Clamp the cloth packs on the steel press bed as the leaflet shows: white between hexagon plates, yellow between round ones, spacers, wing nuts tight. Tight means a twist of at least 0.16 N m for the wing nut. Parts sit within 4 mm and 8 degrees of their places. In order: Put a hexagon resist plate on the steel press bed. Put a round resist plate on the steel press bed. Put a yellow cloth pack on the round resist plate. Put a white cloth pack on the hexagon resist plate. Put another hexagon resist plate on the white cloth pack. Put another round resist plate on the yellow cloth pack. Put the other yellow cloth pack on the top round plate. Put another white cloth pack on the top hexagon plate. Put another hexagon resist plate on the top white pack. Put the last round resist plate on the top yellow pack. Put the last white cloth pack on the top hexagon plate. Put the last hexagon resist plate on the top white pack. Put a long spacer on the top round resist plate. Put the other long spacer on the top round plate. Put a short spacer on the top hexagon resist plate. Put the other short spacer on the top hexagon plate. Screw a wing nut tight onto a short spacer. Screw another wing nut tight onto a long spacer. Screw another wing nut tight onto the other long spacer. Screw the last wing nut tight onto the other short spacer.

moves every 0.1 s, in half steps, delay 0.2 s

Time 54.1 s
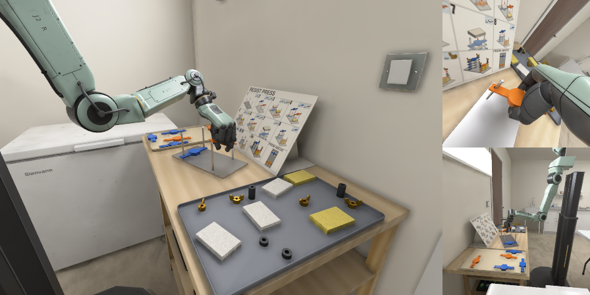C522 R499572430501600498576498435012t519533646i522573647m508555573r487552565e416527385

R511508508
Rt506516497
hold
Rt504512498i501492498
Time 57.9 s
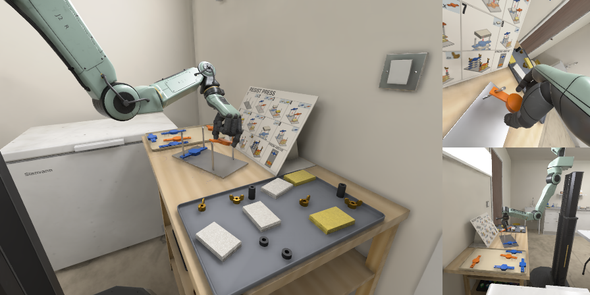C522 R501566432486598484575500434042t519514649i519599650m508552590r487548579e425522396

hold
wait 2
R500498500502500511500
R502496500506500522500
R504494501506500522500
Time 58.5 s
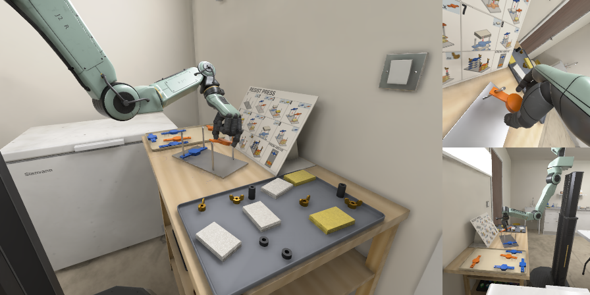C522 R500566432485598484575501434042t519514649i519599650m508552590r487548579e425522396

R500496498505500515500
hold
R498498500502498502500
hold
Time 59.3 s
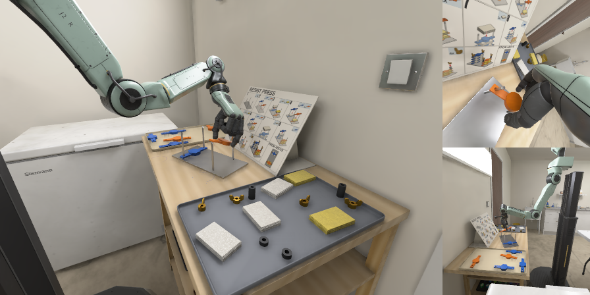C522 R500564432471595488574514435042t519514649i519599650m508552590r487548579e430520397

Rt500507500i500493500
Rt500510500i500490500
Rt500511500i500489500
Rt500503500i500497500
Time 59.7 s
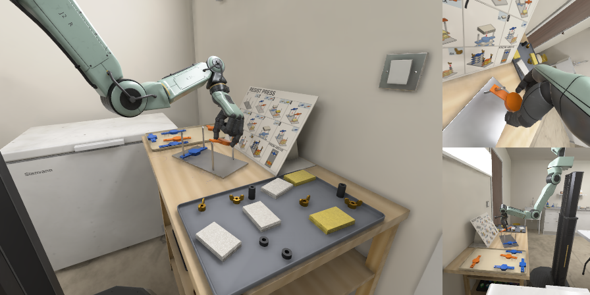C522 R500564432472595488574514435035t519518649i519594650m508552590r487548579e430520397

Rt501509498i502490498m500500497r500500498
Rt502519496i503480496m500499496r500500496
Rt502524494i503476494
Rm500500496r500500496
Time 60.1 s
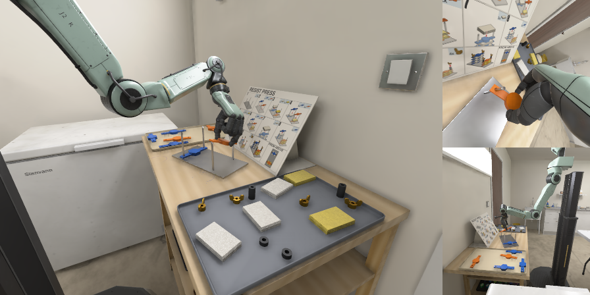C522 R500565432471595488574514435027t519524648i520588650m508552588r487548578e430520397

Rt502526494i503474494m500500496r500500497
Rm500500496r500500497
Rm500500496r500501497
hold
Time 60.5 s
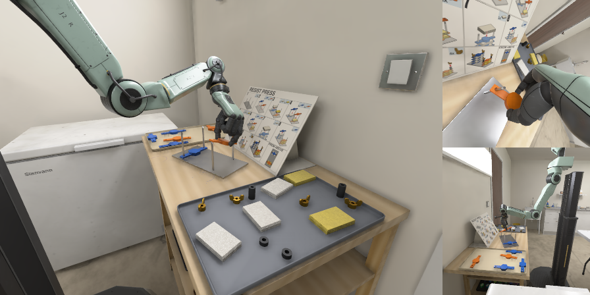C522 R500565432472595488574514435025t519525648i519588650m508552583r487548574e430520397

R498498500m500500496r500501497
R498496500501502496500
R496492497504502493500m500501497r500501497
R495490497504500491500
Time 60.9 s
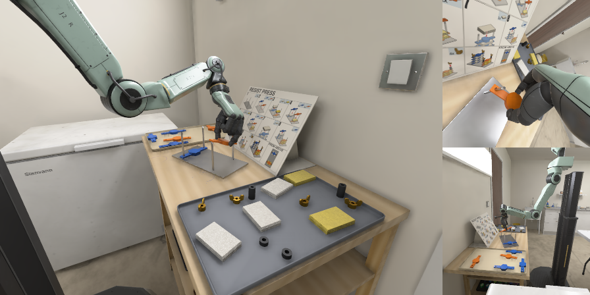C522 R500564432472595488574514435025t519525648i519588650m508552578r487549570e430520397

R495486497504500489500t502524494i504475494m500502499r500502498
R493484496507500487500
R493480496507500485500t502522495i504476494
R495478497505500485500t501521495
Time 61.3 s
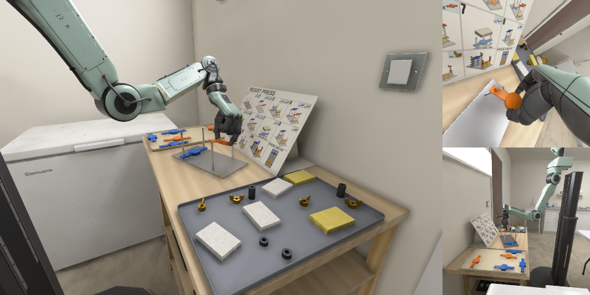C522 R500564432479597492575511435026t520526648i520588650m508554576r487551567e427522394

R496478499505500485500i503475494
R496480499507500485500
R493486496507500487500t501515496i502485496
R495494497504500489500t499484504i497518505m500499510r500497509
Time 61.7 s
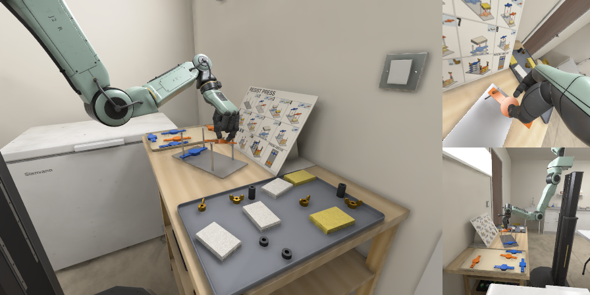C522 R499561432490599496576505436001t521541645i523569646m508554576r487552567e422525391

R498496500504500491500t498481505
R498500500503500495500
Rr500500506
Rm499500503r500500504
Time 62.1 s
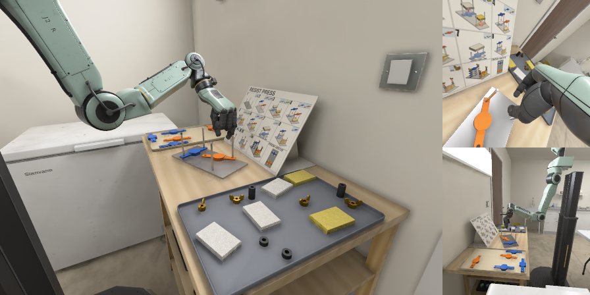C522 R499559431498600500577502436017t520531648i520582650m508553585r487549575e418526387

R499504504t501500500
R494520519500504500500t500497500i499503500
R489534533498512500500t500494500i499506500m500500502
R488538538498524502500t500490500i500509500
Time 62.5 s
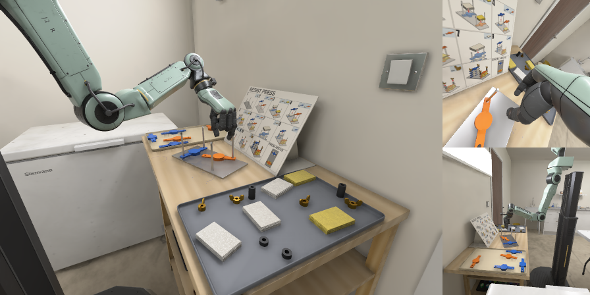C522 R498560432499600501576502435021t520528649i520584650m508553588r487549580e418527387

R488538538497534504500t500489500i500511500
R490540537498538502500
R492544531498538502500
R493548523497538504500
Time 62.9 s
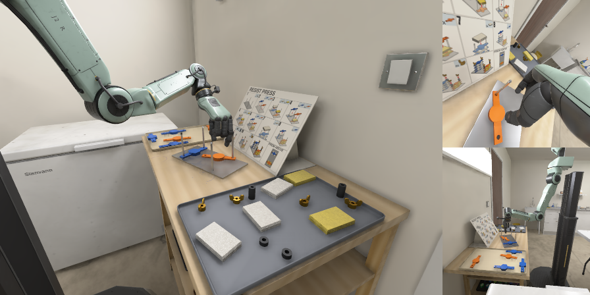C522 R496569440498600499562501421038t519517649i520595650m508553590r487549580e421524394

R496550518497534504500
R498548510500524502500
R500540502502514502500
R500526500502506500500
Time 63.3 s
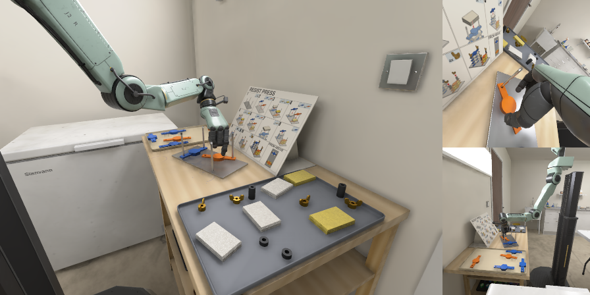C522 R494580445496600497538499408041t519515649i520598650m508553590r487549580e428518405

R499516496500500500500
R500508490500492500500
R504502482500486500500
R503500476500482500500
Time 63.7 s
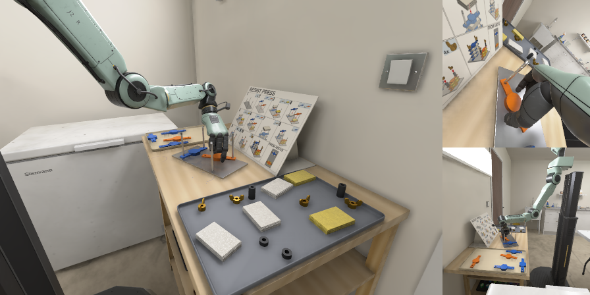C522 R494585445495600498534500406041t519515649i520598650m508553590r487549580e430516407

R501500474500478500500
R502500472500474500500
R503500474500474498500
R507500475500476498500
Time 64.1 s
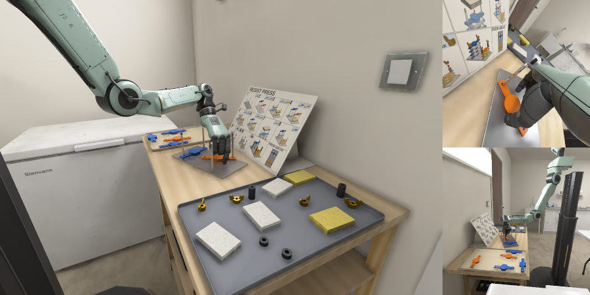C522 R495586440495600497547500412042t519514649i520598650m508553590r487549580e426520400

R509500477500476500500t501502500
R510500482500478500500t502504500
R511500486500482500500
R508500489500488500500
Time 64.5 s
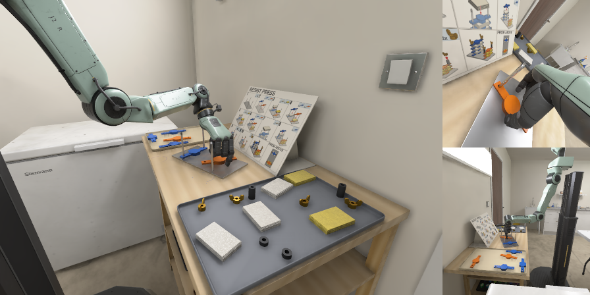C522 R496586435496600497565500424043t519513649i520598650m508553590r487549580e420525392

R503500495500492498500
R496502501
R493500507
R495500505t500499500
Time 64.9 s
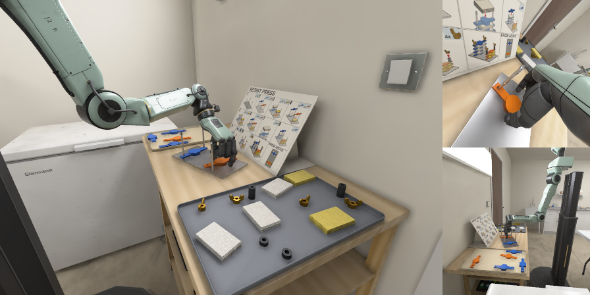C522 R498586433496600496571500430041t520515649i520598650m508553590r487549580e418526389

hold
hold
hold
hold
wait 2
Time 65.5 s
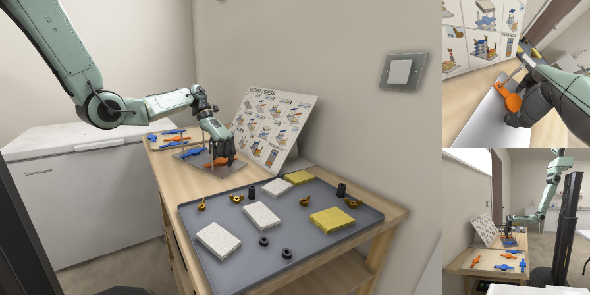C522 R497586433497600496571500430041t520515649i520598650m508553590r487549580e418526389

R498500502t500502500i500498500
R496502501t500506500i500494500
Rt500509500i500491500
Rt500511500i500489500
Rt500502500i500496500
Rt500509498i501489498m500500497r500500498
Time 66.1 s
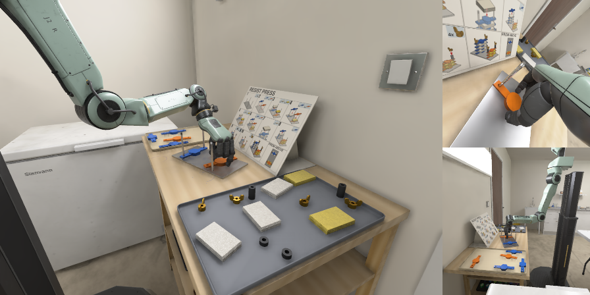C522 R496586434497600496571500430034t520520649i520594650m508553590r487549580e417526389

Rt502518496i503480496m500500496r500500496
Rt502525494i503475494
Rt502523495m500500496r500500496
Rt502525494i503473493m500500496r500500497
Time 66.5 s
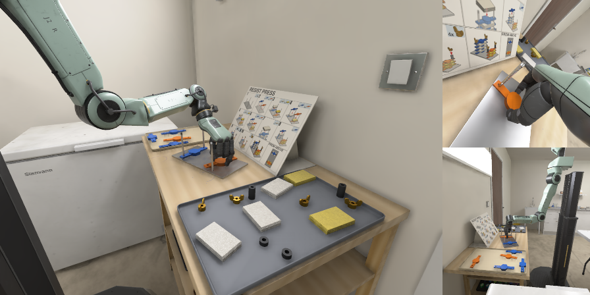C522 R496586434497600496571500430026t519525648i520589650m508553586r487549577e417526389

Rm500500496r500500497
Rm500500496r500501497
Rm500500496r500501497
R498498500
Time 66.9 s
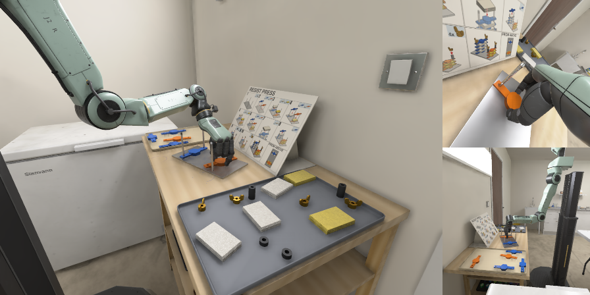C522 R496586434497600496571500430026t519526648i519588650m508553582r487549573e417526389

R496496499m500500497r500501497
R498490500
R500484500t502526494m500501498r500501498
R500474500
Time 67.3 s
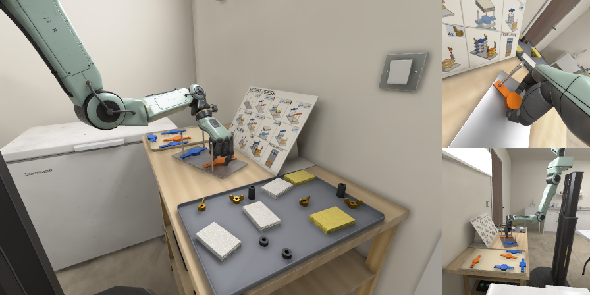C522 R496586434497600496571500430026t519526648i519588650m508553578r487550570e417526388

R500466500
R500460500
R500456500
R502456500
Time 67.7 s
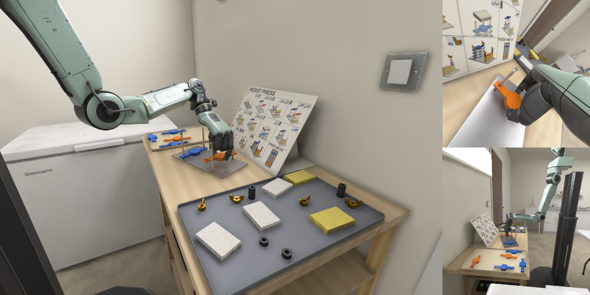C522 R496580434497600496571500430026t519526648i519588650m508554576r487551568e417526388

R500456500
R500458500
R500460500
R502464498498498502500
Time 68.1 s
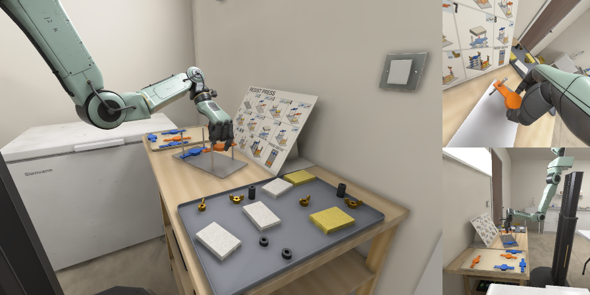C522 R496569434497600497571500430026t519526648i519588650m508554576r487551568e418526389

R503468496497494504500
R505472497496490507500
R507478497494488507500
R507486497497488505500
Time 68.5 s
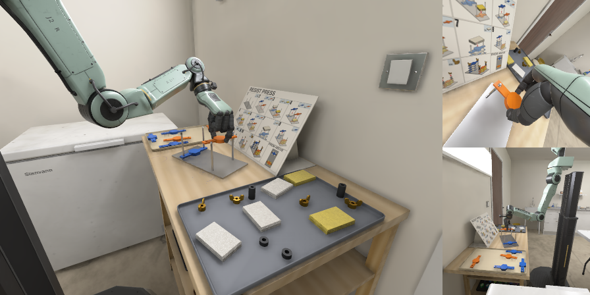C522 R496562433495600495573500432026t519526648i519588650m508554576r487551568e419525390

R505494495497488504500
R503498495498486502500
R504500493500482500500
R506500493500482498500
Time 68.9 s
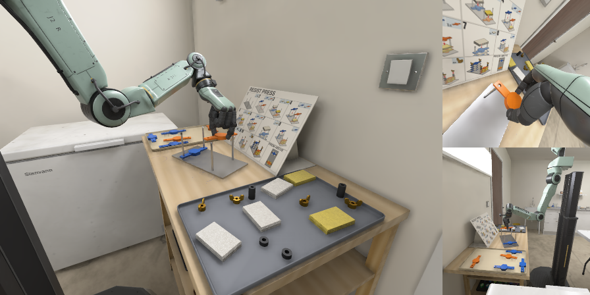C522 R497559432492599492580501440026t519526648i519588650m508554576r487551568e420525391

R503500495500486498500
hold
R502500500500498500500
R502500500
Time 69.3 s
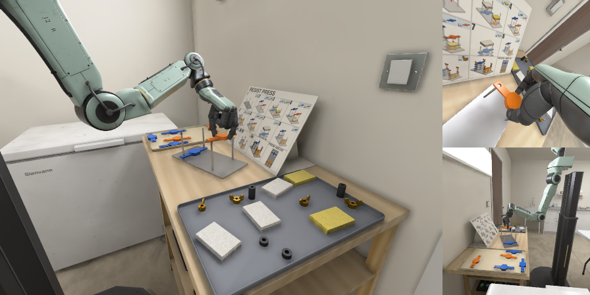C522 R498559431493599491586501449026t519526648i519588650m508554576r487551568e418526387

hold
hold
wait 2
R500500500502498500500
hold
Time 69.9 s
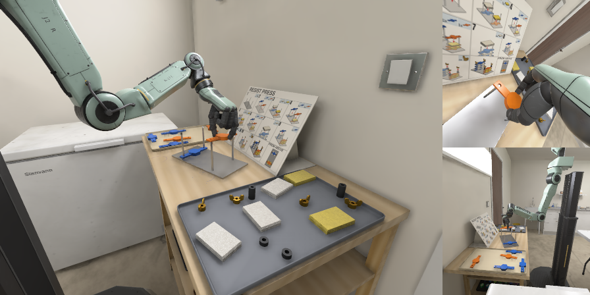C522 R498559431493599491586501450026t519526648i519588650m508554576r487551568e418526387

R498502498503498496500
R498504498503500495500
R498506498505500495500
R498506500505500497500
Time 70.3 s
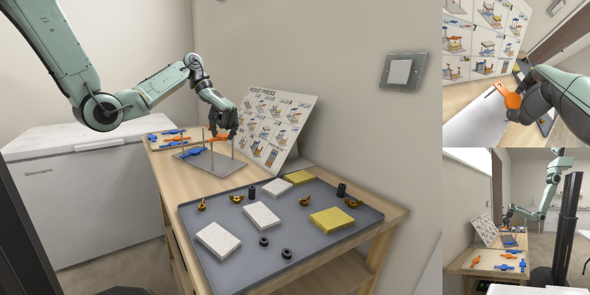C522 R498560431495600492587501451026t519526648i519588650m508554576r487551568e417527386

R498506500503500496500
R500504500
hold
R500502500
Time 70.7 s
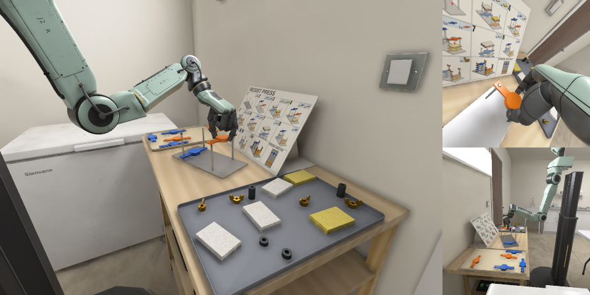C522 R498561431498600495587500451026t519526648i519588650m508554576r487551568e415528384

hold
hold
hold
R500528500
R500558500
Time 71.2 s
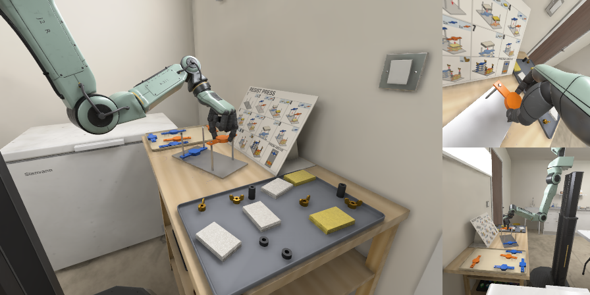C522 R498561431498600495587499451026t519526648i519588650m508554576r487551568e415528384

R498576498
R500578500
R500570500
R498556500
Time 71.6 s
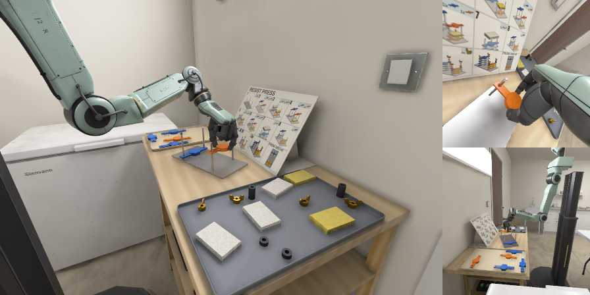C522 R498570431498600495587500451026t519526648i519588650m508554576r487551568e413528382

R498536500
R500520500
R500510500
hold
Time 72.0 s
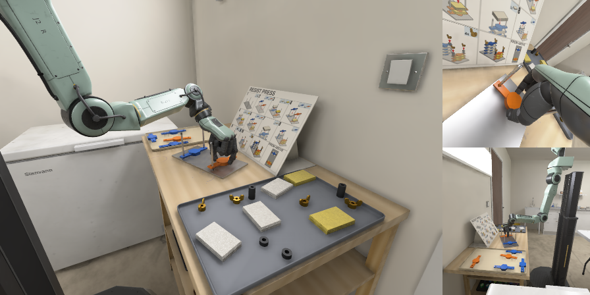C522 R498584431498600495587500451026t519526648i519588650m508554576r487551568e412529381

hold
Rt502519496i503480496r500501499
R500498500t501507499i501493499r500501500
Rt500499500i500501500r500499500
R500498500r500499501
Rt500499500
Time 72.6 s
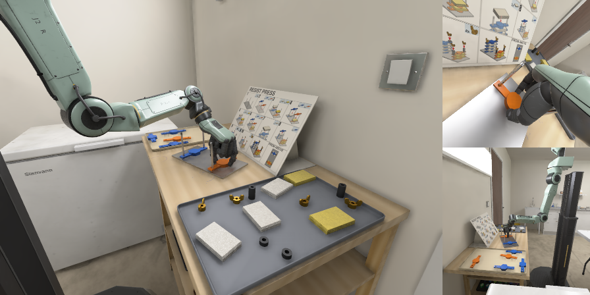C522 R498586431498600495587500451027t519525648i519589650m508554576r487552568e412529381

Ri500501500
Rt500498500i500502500
Rt500492500i500507500m500499504r500499503
R500498500t500489500i500510500m500499508r500499506
R500476500i500508500m500498509r500498508
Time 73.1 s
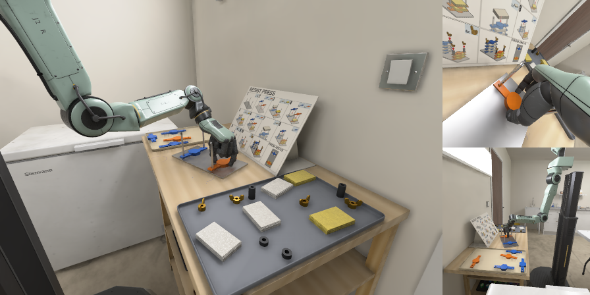C522 R498586431498600495587499451030t519523648i519591650m508554576r487551568e412529381

R500446500i500503500m500500507r500499507
R500414498m500500505r500499505
R503390496500502500500m500501504
R519392479502508500500
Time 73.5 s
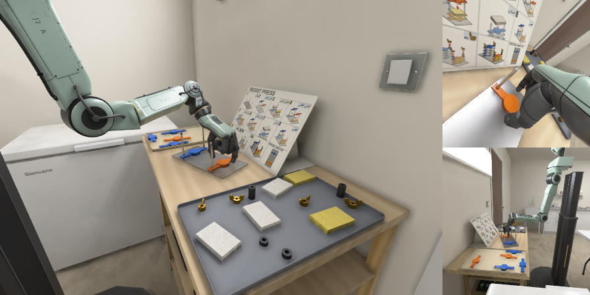C522 R498580431498600495587499451044t519513648i519600650m508552586r487549577e412529381

R538408455502516502500r500500501
R557446430500522502500
R573486411500524500500
R579512402500522500500
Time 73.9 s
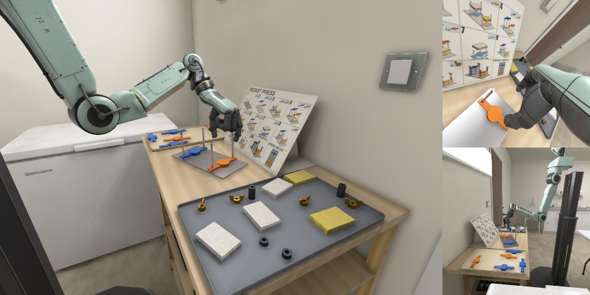C522 R502557426498600497584500445045t519512648i519600650m508553589r487548579e417527384

R577522401500522498500
R577524401500522498500
R577524401498522498500
R579524404499522496500
